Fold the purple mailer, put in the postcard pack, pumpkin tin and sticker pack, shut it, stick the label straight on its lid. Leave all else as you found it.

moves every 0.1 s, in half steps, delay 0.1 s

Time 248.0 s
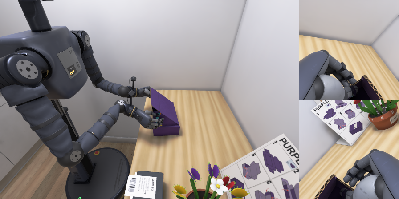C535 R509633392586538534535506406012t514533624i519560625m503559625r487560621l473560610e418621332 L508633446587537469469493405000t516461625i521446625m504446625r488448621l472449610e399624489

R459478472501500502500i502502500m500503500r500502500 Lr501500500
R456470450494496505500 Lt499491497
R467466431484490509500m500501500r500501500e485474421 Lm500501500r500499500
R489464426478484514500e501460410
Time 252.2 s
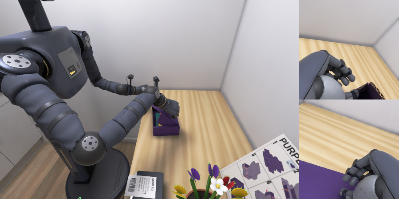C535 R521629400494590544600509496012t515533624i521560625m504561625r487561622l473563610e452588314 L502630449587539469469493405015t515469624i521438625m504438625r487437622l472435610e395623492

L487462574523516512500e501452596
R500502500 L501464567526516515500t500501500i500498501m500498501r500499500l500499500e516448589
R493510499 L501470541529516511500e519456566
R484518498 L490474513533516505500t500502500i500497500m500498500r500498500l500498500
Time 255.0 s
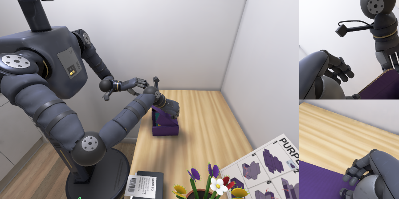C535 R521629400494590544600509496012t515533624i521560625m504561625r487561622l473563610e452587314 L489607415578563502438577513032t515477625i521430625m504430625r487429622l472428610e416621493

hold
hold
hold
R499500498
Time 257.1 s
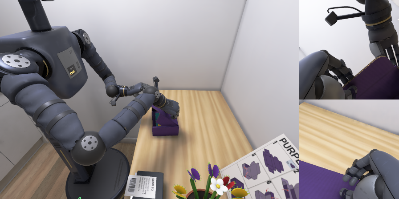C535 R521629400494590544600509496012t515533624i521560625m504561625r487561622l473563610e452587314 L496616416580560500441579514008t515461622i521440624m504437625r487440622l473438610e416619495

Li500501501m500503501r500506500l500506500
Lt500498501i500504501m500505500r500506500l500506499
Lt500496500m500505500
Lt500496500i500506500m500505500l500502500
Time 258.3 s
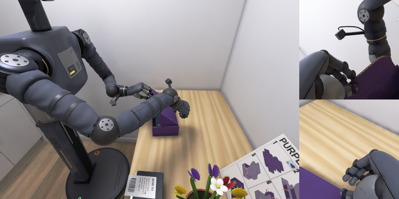C535 R536636408480589541598514516012t515533624i521560625m504561625r487561622l473563610e462584330 L497616416580560500441579514000t519459624i527446625m504448624r488450621l472449609e416619495

R526582519501488502500 Lt498471485i490517492
R504566509500496500500
R488534503
R488508499499500498500 Li492519491r501504498
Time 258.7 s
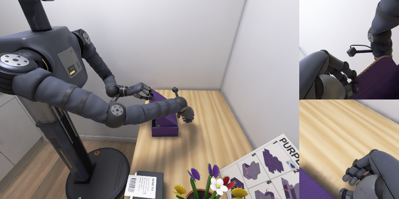C535 R542651412474588539595517526012t515534624i521560625m504561625r487561622l473563610e464587347 L496616416580560500441579514000t519459624i527446626m504448624r488449621l473450609e416620495

hold
R497502499t500499500
hold
Rt500498500
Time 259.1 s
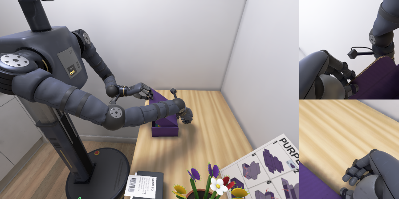C535 R540652412475589538595516526011t515535624i521560625m504561625r487561622l473563610e463588346 L496616416580560500441579514000t518459624i525446626m504448624r488449621l473450609e416619495

L498504501500500489500
L496508500499500474500
Rt499497501 L494512501501500467500e494498507
L496512500501500467500t498472486i494520490e502498504
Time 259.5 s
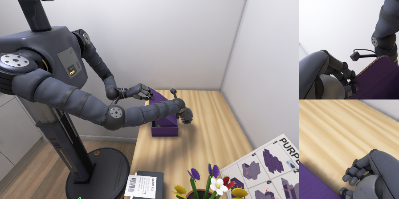C535 R540652412475589538595516526011t516535624i521560625m504561625r487561622l473563610e463588346 L496616416587550500451586514000t518458624i525446626m504447625r488449621l473450609e415620496

L498514501501500467500
L498516501500500465500l501502499
L503518501498500466500
Rt499497500 L507520501499500468500
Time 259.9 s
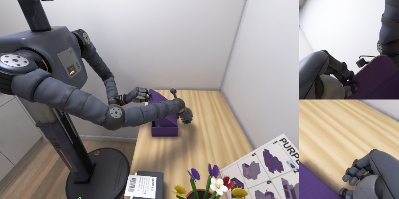C535 R540652412475589538595516526011t515534624i521560625m504561625r487561622l473563610e463588346 L495618416596527500473595514000t517458623i523445626m504447625r488448622l472449609e416619496

L513526501500498470500m500507496r501506497l502501499
Rt499495501 L522530499499498472500
Rt500493502 L528532499501500482500t499474487m501508496l503501500
Rt501489502 L533532501501500493500t499478490i497519492m501508497l502501500
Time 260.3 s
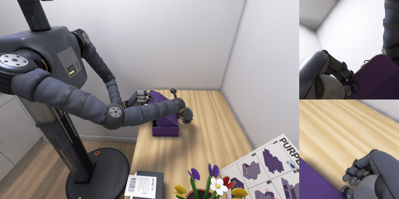C535 R540651412475589538595516526005t514540622i521560625m504561625r487561622l473563610e463587346 L496620416600505500495599514000t516457623i523444626m504446625r488447622l473449609e419620492

Rt501486503 L528534503t500491497i498508497m500503499r500503499l501500500
Rt502483503 L521532504499500507500t500501500i500500499m499499500r500498501l499498500
Rt502485503 L513526505500500511500t500501499i500498500m499497500r500495501l498497500
Rt501485503 L509522505499498513500t500498499i500501500m500499500r500498501l499499500
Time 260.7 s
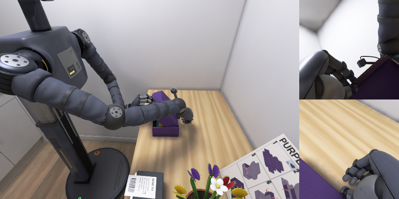C535 R541652412475589538595516526009t515537623i521560625m504561625r487561622l473563610e463587346 L499626415600505499495599514001t517460624i523443626m504445625r488447622l473450608e421620490

L509520505500498515500t500499499i500501500m500499500r500498500l500498500
Rt501488502 L512518501499500518500t499500499i500499499m500498499r500497500l500496500
Rt501488502 L512518501501500522500t498506499i499494498m500493499r500493499l499490501
L510516502502498523500t498502499i499499498m501498499r500495500l500493501
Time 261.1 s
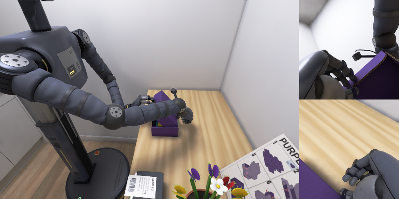C535 R541652412475589538595516526012t515534624i521560625m504561625r487561622l473563610e463587346 L500629416599515499486598513011t517465624i523438626m503440625r488443622l473446608e419620490

L507512501501498522500t498509500i499495499m501493500r500492500l500490500
L505508502501500522500t499506500i498498499r500494500l500492500
L497498503501500522500t500508501i498495499m500492500r500492500l500491500
L486484504501500522500t500504500i498497499m500497500l500493500
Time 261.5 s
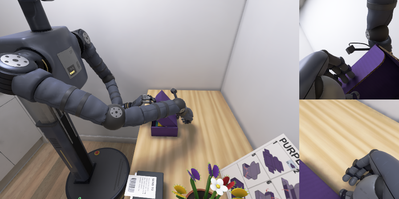C535 R541652412475589538595516526014t515531625i521560625m504561625r487561622l473563610e463587346 L501632416596529499471595514026t515472624i521431625m504432625r488435622l472434609e417620492

Rt500492501 L482476504502498523500t500505500i498495499m500497500r500494500l500493500
Rt500493501 L484470503500498524500t500504500i499496500m500498500l500495500
Rt500495501 L485470500500500524500t500505500i501497501m500495500r500495500l500495500e490496513
Rt500496500 L489468500500500524500t500504500m500495500r500496500l500496500
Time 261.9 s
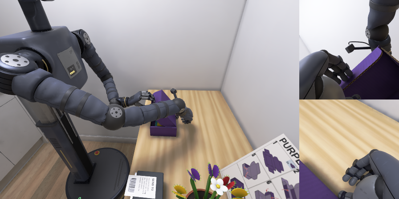C535 R540652412475589538595516526017t515528625i521560625m504561625r487561622l473563610e463588346 L497627417590545500456589514037t515478624i520425624m504428625r488428622l472426609e413620495

Rt500498500 L491466500500500529500t500504500i501499501m500495500r500496500l500496500
Rt499500500 L491464500500500530500t500503500i501498500m500497500r500497500l500497500
Rt500501500 L492462501500500535500i500499500m500499500
Rt500502500 L498460501501500537500m500501500
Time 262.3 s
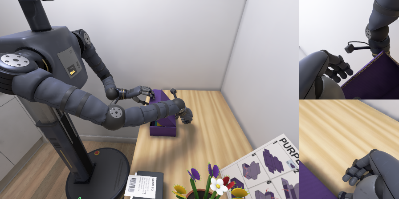C535 R540652412474589538595516526018t515528625i521560625m504561625r487561622l473563610e463588346 L494620417578563500438577514045t515482624i521423625m504422625r488423622l472421609e413620496

Rt500503500 L520448500501500537500e554496474
Rt500503499 L541436499500500535500e581490462
Rt500504499 L536450497500502524500
L514480498500502511500
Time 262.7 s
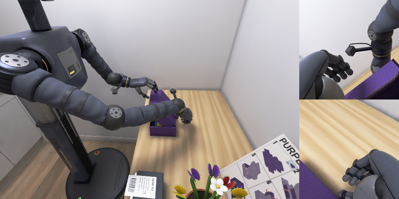C535 R540652412475589538595516526015t515531625i521560625m504561625r487561622l473563610e463588346 L499609417560580500421559514045t515483624i521423625m504423625r488423622l472421609e423619491

L500498500
hold
hold
hold
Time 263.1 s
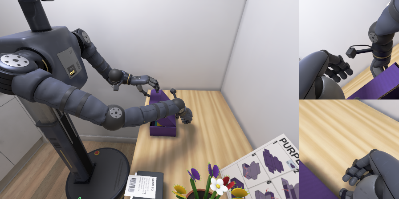C535 R540652412475589538595516526013t515533624i521560625m504561625r487561622l473563610e463588346 L499608417558582500419557514045t515483624i521423625m504423625r488423622l472421609e426619489

L502502499
R501502502 L502502499
hold
hold
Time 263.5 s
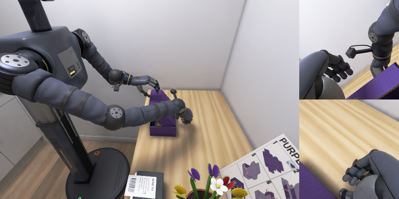C535 R540653412475589538595516526013t515533624i521560625m504561625r487561622l473563610e463588346 L500609417558582500419557514045t515483624i521423625m504423625r488423622l472421609e426619489

hold
R498500495500506500500 L520510500500510500500
R493498490500510500500 L534522502500518500500t500502500i500498500m500498500r500498500l501498500
R490500487500512500500 L526528504500514500500
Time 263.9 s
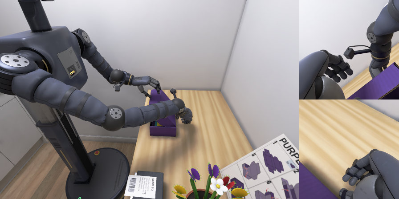C535 R540652412476589539596516524013t515533624i521560625m504561625r487561622l473563610e463588345 L502610417558582498420557518045t515483624i521423625m504423625r488423622l472421609e427618490

R491500489500512500500e496500471 L508528503t500503500i500497500m500497500r500497500l500497500
L498532501t500503500
L498536501i500499500m500499500r500499500l500499500
Rt499498501 L503540501
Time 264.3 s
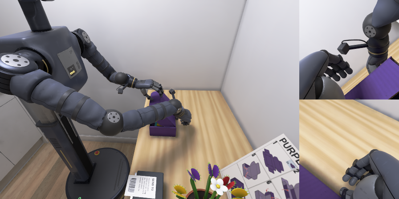C535 R539652410478589540597516517010t516535624i521560625m504561625r487561622l473563610e462588340 L504616417557582495421557521051t515485624i521420625m504420625r488420622l472418609e425617495

Rt499497501 L506544499t500499500i500502500m500503500r500502500l500502500
L509544500t500494500m500501500
Rt499497500 L510544498t501487499i500505500m500502500r500504500l500504500e493500503
L508544499t501479497i500510499m500504499
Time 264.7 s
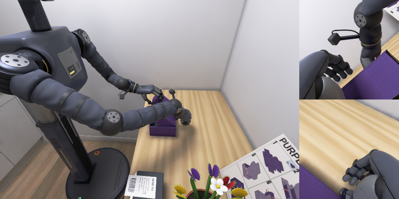C535 R539652410478589540597516518011t515535624i521560625m504561625r487561622l473563610e462588340 L505625417557582495421557521047t515484624i521422625m504422625r488421622l472419609e422618495

L506546499t502475494i500513498m500507498
Rt499496501 L499546498t501507501i500499500m500502500
L493546499t501514502i500496501m500497501r500499500l500499500
Rt499495501 L487546499499500498500t501517502i500495501
